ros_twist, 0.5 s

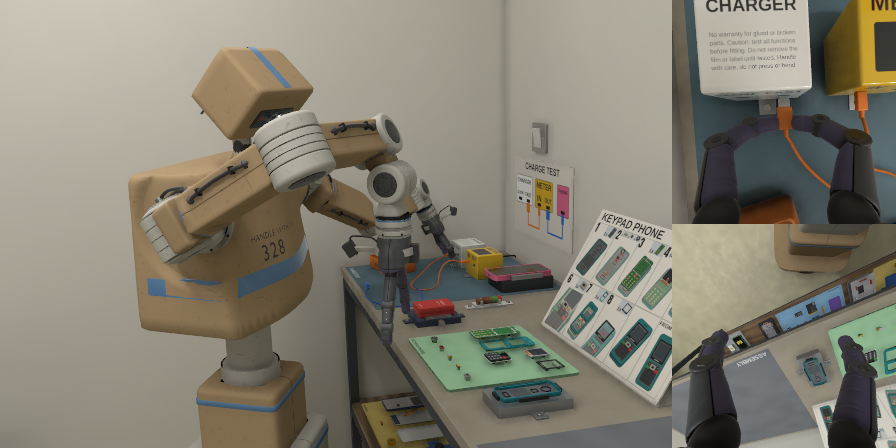R 369 -177 187, 0 0 -100, 0 100 0, 126, tips 0 -74 146, 0 74 147. L 321 798 35, 41 15 -90, 44 -89 6, 11, tips 0 16 130, 0 -12 130. Base. Camera 607 -1211 581, -30 93 -21, 95 30 -5

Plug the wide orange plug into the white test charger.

right_twist: {linear: {x: 0.000, y: 0.000, z: 0.000}, angular: {x: 0.00, y: 0.00, z: 0.00}}
right_gripper: {position: 0.126}
right_thumb: {thumb_x: 0.000, thumb_y: 0.000, thumb_z: 0.000}
right_index: {index_x: 0.000, index_y: 0.000, index_z: 0.000}
left_twist: {linear: {x: 0.008, y: 0.008, z: -0.001}, angular: {x: 0.00, y: -0.02, z: -0.01}}
left_gripper: {position: 0.000}
left_thumb: {thumb_x: 0.000, thumb_y: -0.002, thumb_z: 0.000}
left_index: {index_x: 0.000, index_y: 0.000, index_z: 0.000}
cmd_vel: {linear: {x: 0.000, y: 0.000}, angular: {z: 0.000}}
